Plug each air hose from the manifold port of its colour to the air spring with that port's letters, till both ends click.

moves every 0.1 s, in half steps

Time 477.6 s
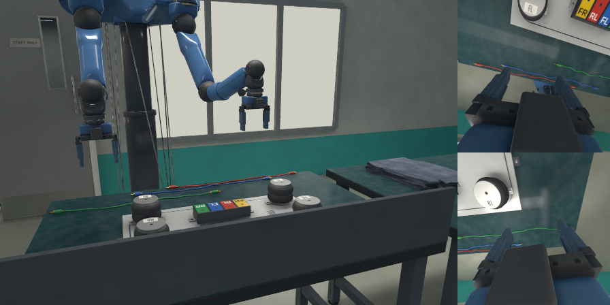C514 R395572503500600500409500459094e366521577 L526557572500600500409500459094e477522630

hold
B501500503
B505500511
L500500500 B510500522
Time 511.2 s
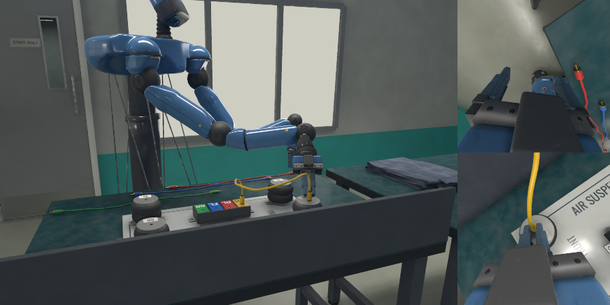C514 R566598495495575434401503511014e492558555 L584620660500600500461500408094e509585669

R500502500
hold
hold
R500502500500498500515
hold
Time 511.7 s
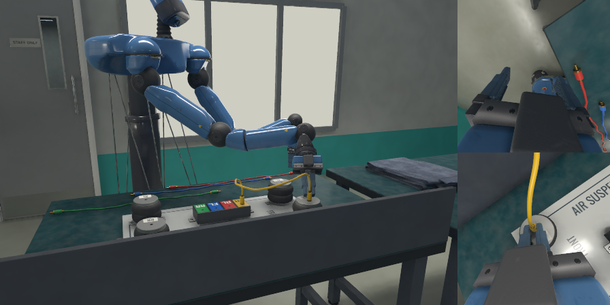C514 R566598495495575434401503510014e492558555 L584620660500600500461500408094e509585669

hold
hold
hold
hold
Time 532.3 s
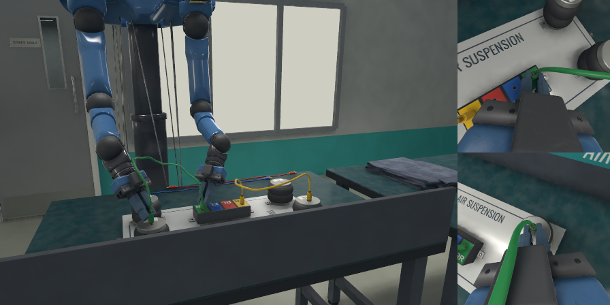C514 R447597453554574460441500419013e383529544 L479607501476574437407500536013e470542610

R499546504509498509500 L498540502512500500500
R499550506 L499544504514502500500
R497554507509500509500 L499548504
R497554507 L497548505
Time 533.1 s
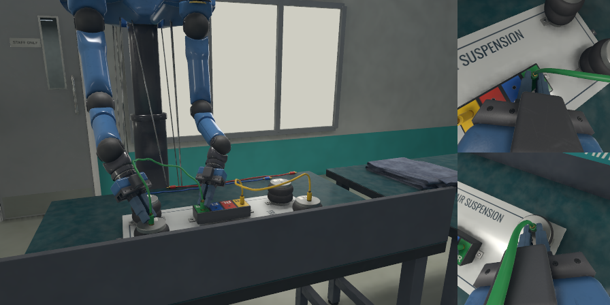C514 R447598453554575461441500419013e384529544 L479609501476575438407499536013e470542609

R500504502502500502500 L498500500500500500500
R500498502500500500500 L498496500
hold
hold
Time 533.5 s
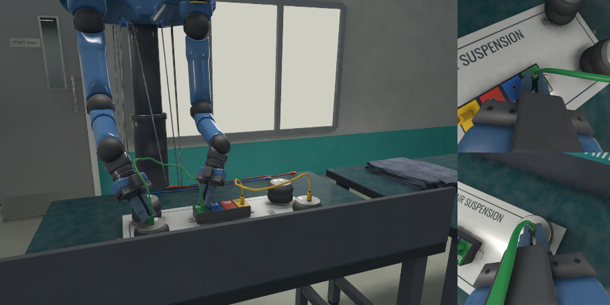C514 R447598453554575461441500419013e383530546 L479609501476575439407500536013e469542610

hold
hold
L500498502500500500500
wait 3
R500498502500500500515 L498498502500500500515
hold
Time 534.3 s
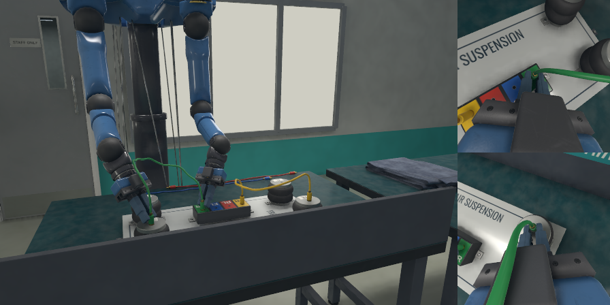C514 R447598453553575461441500419013e383530546 L479609501476575439407500536013e469542610

hold
hold
hold
L500500500
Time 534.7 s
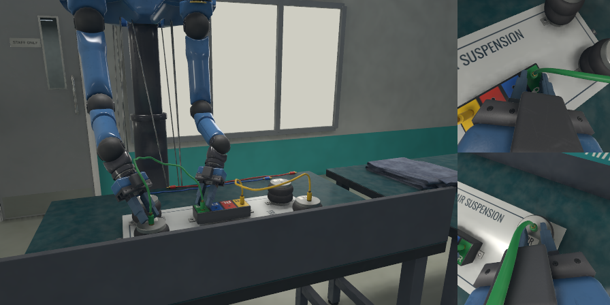C514 R447598454553575461441500419028e383530546 L479609501476575439407500536028e469542611

R494496503 L503496504
R485482508 L506480515498500500500
R472464518500500500510 L511462531498500500510
R458442530 L515442548
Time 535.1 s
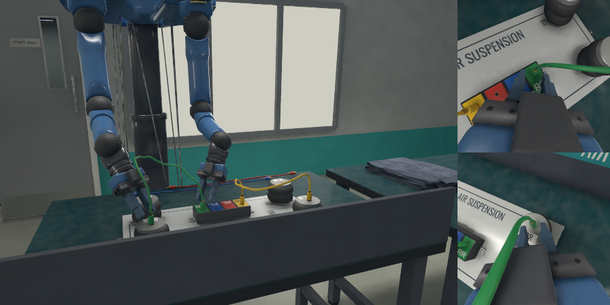C514 R444594455553575461441500419028e380533550 L480605505476575438407500536038e468542615

R447430540500498502500 L519430560502502498500
R446434542502492514500 L519440558510508488500
R446444542504488526500 L514458551517512481500
R442456543505486532500 L511468547521514477500
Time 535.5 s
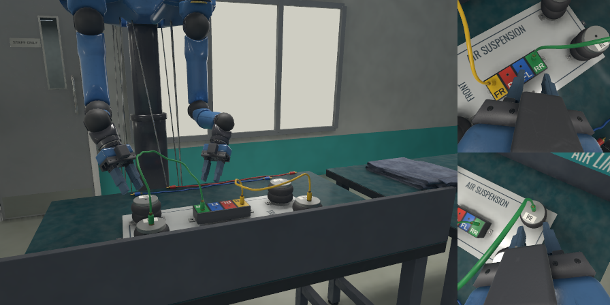C514 R432579465547580464445495417038e375537560 L484591517480581444409505540038e465542623

R439466550505484534500 L510474551523516474500
R435472556505484536500 L506478556524516472500
R434474560503484536500 L503480562524516472500
R431480565505484536500 L502484566522516472500
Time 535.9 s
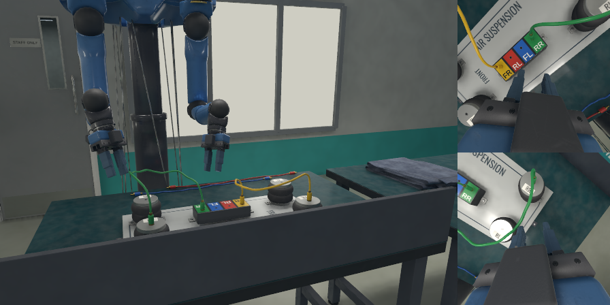C514 R418572477529591471458485411038e372539566 L486586530492592461416515553038e464542627

R428486563505484536500 L503488564523516474500
R428494563505484536500 L503496562524516474500
R428504563505484536500 L505504558524516474500
R430512563505484536500 L504514556524516474500
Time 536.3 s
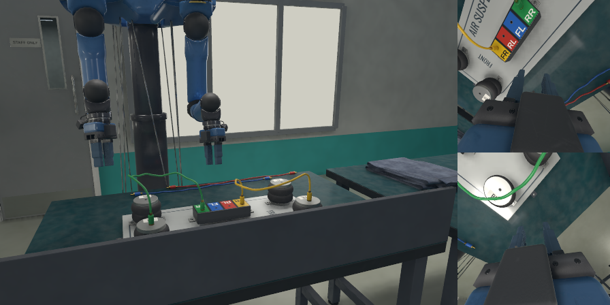C514 R402571492507597477473479406038e369541574 L487585544507597478427521565038e463542633

R430520563505484536500 L506520554524516474500
R430528561505484536500 L506526552523516474500
R434534558505486536500 L505530546523514474500
R437540554505486536500 L504534544522514472500
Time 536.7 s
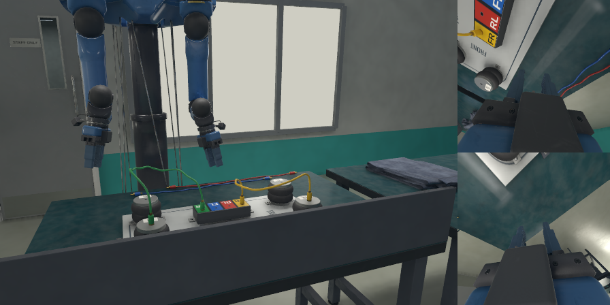C514 R387576505483596480490478403038e364543586 L488591555525596493440521577038e464541638

R441548551505484536500 L506536542523516474500
R445556549507484535500 L506536540524516474500
R446558544505486536500 L506536540524516474500
R448560542505486534500 L506536540523516474500
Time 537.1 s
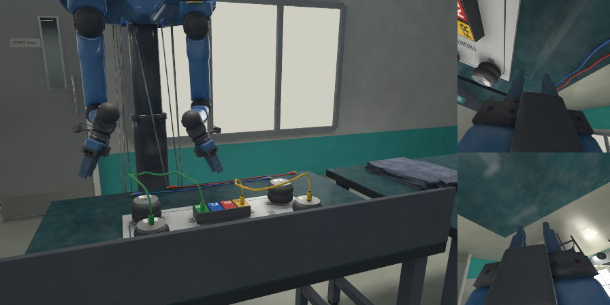C514 R374588516460589481507482402038e358542597 L490599564545589506455517587038e467540640

R450562544505484534500 L506536540523514474500
R450564544505484534500 L504536538523514474500
R450562542505484534500 L505534536523516474500
R453558539505486532500 L505534536521516477500
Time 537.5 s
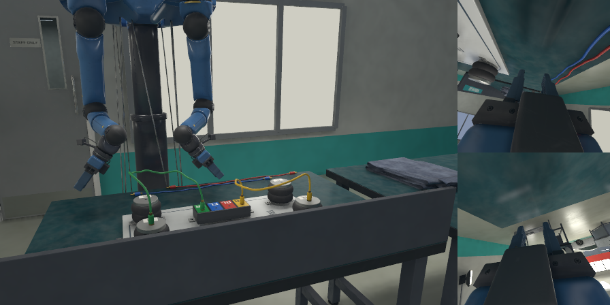C514 R364601525442579479521489403038e353541603 L491606572561578513466511594038e470540640

R459554534504486528500 L505530532519514479500
R467540525503490522500 L504522524514510484500
R480524517502494514500 L502514514509506491500
R493512507 L501506506505502495500
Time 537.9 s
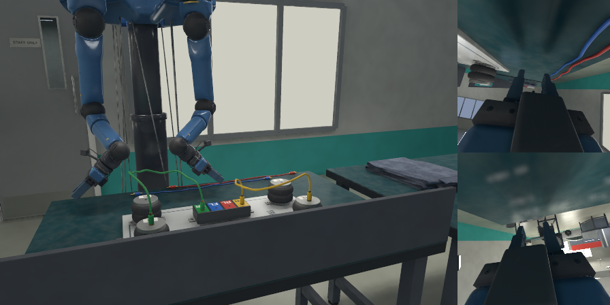C514 R355612532429566475532498405038e351540603 L492612578574566516477503597038e472541638

hold
R500500500500500500500
R500498500
B500501500
B498505500
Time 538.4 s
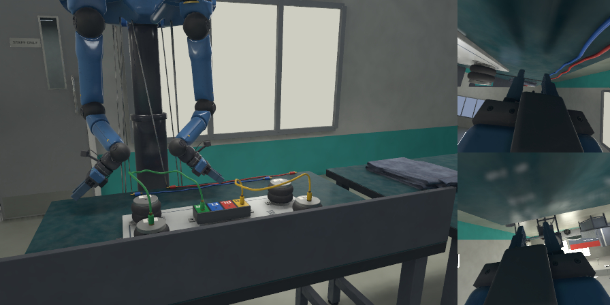C514 R355612532429566474532498405038e351540603 L492612578574565516477502597038e472541638

B496512501
B493521501
B491528501
B489534502
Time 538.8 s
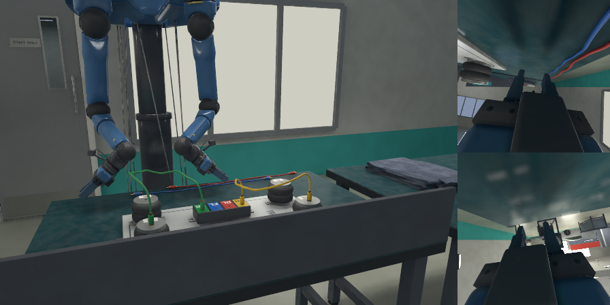C514 R360612536430566475532498405038e358540608 L497612582574565517477502597038e479541643

B488539502
B486542502
B486544502
B485545503
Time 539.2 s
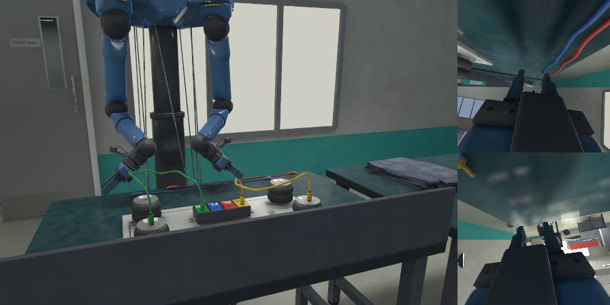C514 R379612548429566474533498406038e374540620 L515612596574565517476502597038e495541655

B486544503
L500500502 B486542502
B487539502
B488535502
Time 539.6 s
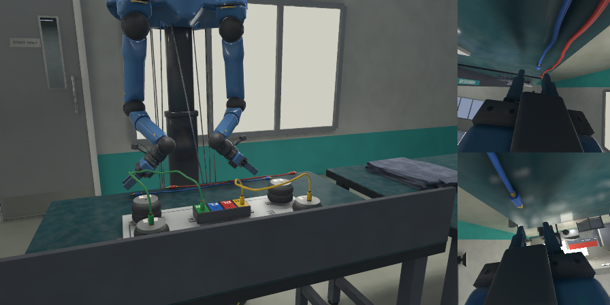C514 R396612560430566473534498406038e390540631 L532612609574565517475502597038e511541668

B491530502
B493523501
B495515501
B497508500
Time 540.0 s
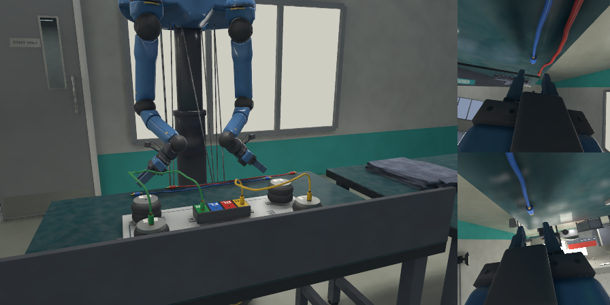C514 R406612567430566473534498406038e399540638 L541612616574565518475502597038e520541675

hold
hold
hold
hold
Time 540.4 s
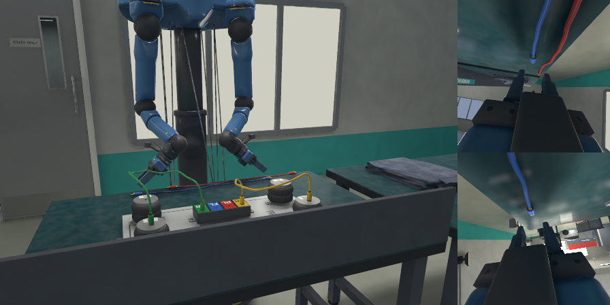C514 R406612567430566473534498406038e400540638 L541612616574565518475502597038e520541675

hold
hold
R507494503502502502500 L503494493502498502500
R510492502502504502500 L504490485502496502500
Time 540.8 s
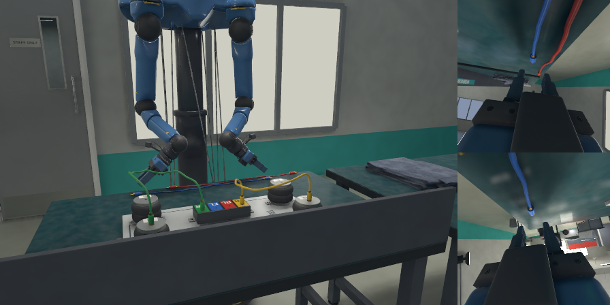C514 R406611567429566474534499406038e400540638 L542612616573565519474501597038e520541674

R504502499502504502500 L504500487502496502500
R496512499 L506512497
L504510501
R500502500
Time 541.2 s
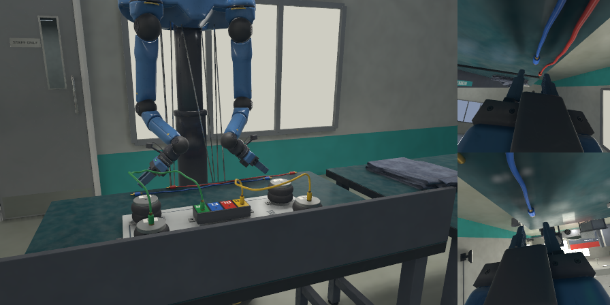C514 R407613567428565476532500405038e401541636 L543613614573566521473500596038e519541673

hold
hold
hold
hold
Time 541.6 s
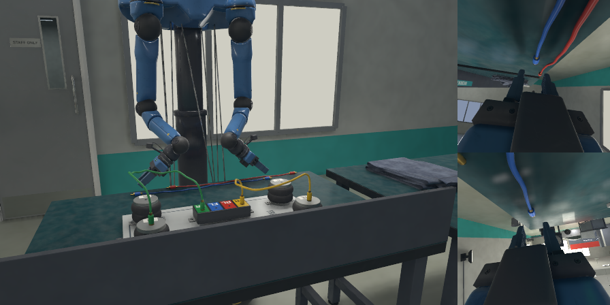C514 R407613567428565476532500405038e401541636 L543613614573566521473500596038e519541673

L498500498
R500498498 L498500498
hold
R500500500
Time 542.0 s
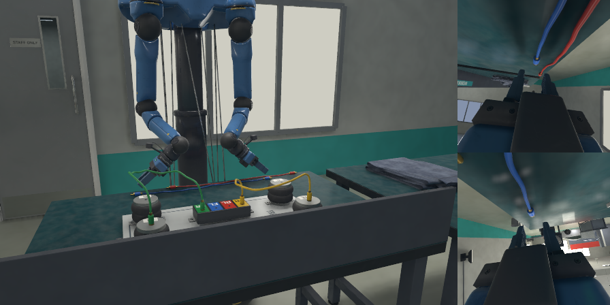C514 R407613567428565476532500405038e401541636 L542613614573566521473500596038e519541672

hold
hold
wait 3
R496512501 L504512501500496500500
R492524499 L507524503500494500500
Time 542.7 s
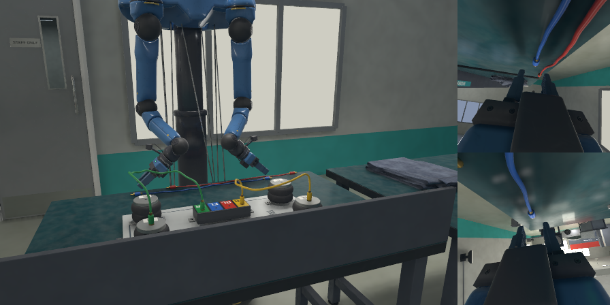C514 R406615567428565476532500405038e402541636 L543615614572566522471500596038e518541672

R492530497 L507530503500494502500
R492532497 L509532505498494502500
R490528498 L508528503498496500500
R492522499 L507522503500498500500
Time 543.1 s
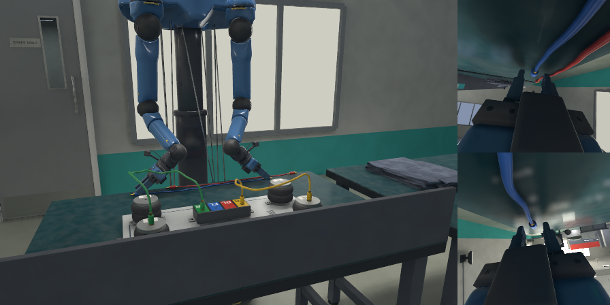C514 R404621566428565476532500405038e404541634 L545621615571566524467500595038e517542669

R496512499 L504512501
R498504500500498500500 L502504502
hold
R500500500500500500462 L500500500500500500462
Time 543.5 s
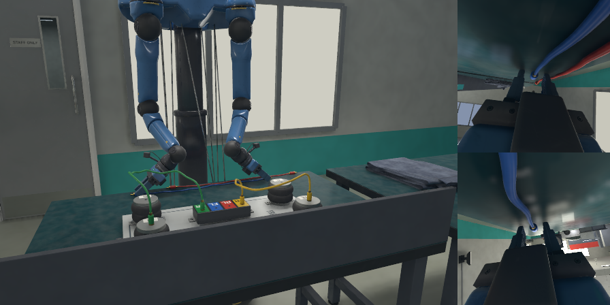C514 R403622566428565475533500405038e404541634 L545622615571566525467500594038e517542668

hold
hold
hold
hold
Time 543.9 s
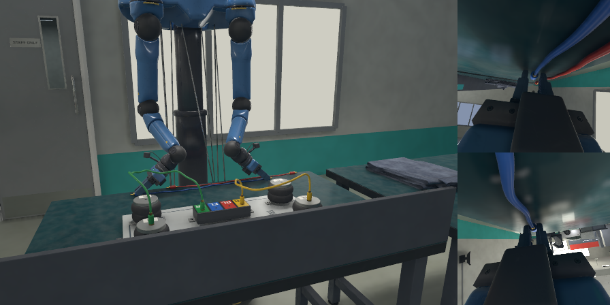C514 R404622566428565475532500405014e404541634 L545622615571566525467500594017e517542668

hold
hold
hold
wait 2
R502492500497504494500 L498492500499498504500
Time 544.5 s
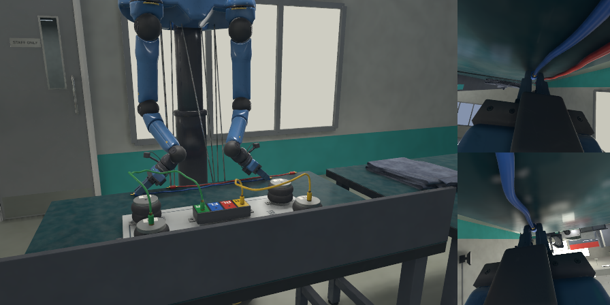C514 R404622566429566476532499405013e404541634 L545622615570567525467500594013e517542668

R504482499495510491500 L498484500497494508500
R510474497492516487500 L502478498496488513500
R519468489487522482500 L503472492496486517500
R528462482487524480500 L505468481495484521500
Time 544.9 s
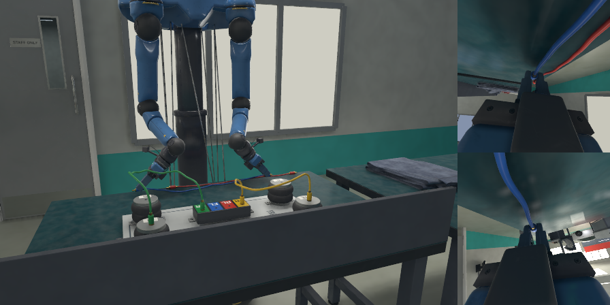C514 R406617565433571479520490403013e403541636 L545618614562574528460499592013e516542670

R537462474487524480500 L510468472493482523500
R544462469485526480500 L515468467493482523500
R549462464485526478500 L517470463493482523500
R551464464487524478500 L518472461493482521500
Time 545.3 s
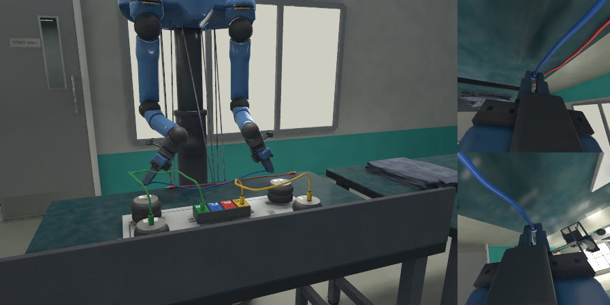C514 R417607557443581483496476403013e406542633 L549610606540586531447494584013e514542666

R553464464487524478500 L518474457491484522500
R555462464487524478500 L516474455491484524500
R557462461487524478500 L516474455493484523500
R559464459485524478500 L513474452493484523500
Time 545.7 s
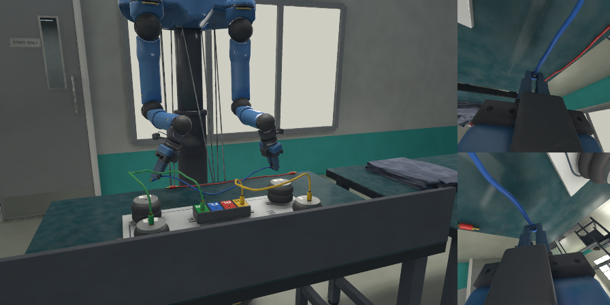C514 R428600550453587484476470408013e411542626 L552605597523593530439490578013e515543656

R561464459485526478500 L511474450492484525500
R563462458486526476500 L508474446490484526500
R563462458486524476500 L506474445489486524500
R563466458485522478500 L504472443489486524500
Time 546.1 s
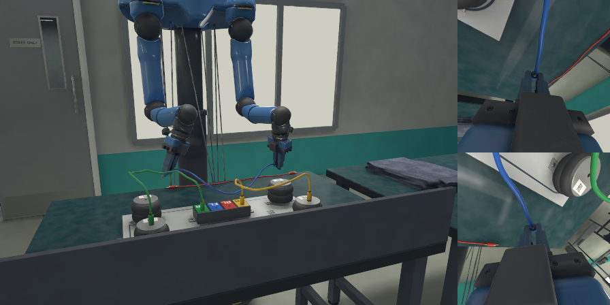C514 R443591539467592481450465420013e417542617 L554599584499597524432482571013e521541644

R563468458485522478500 L501470439488486526500
R564472456484524476500 L501470437488488526500
R568478456484524476500 L499470436485490524500
R570486455484522476500 L496470434483492523500
